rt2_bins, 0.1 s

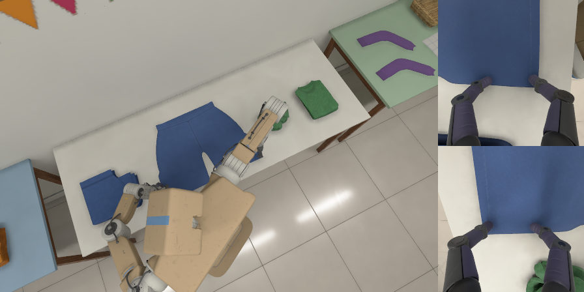R 35 -544 17, 0 0 -100, 88 -48 0, 66, tips 0 -40 146, 0 42 146. L 317 -26 17, -13 -23 -96, -88 48 0, 66, tips 0 41 146, 0 -42 147. Base. Camera -96 -38 1512, 21 -25 -94, -81 -58 -2

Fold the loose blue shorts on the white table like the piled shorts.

0 125 130 128 128 128 128 119 128 127 128 128 128 128 125 129 128 128 128 128 122 128 128 128 128 128 128 128 128 128
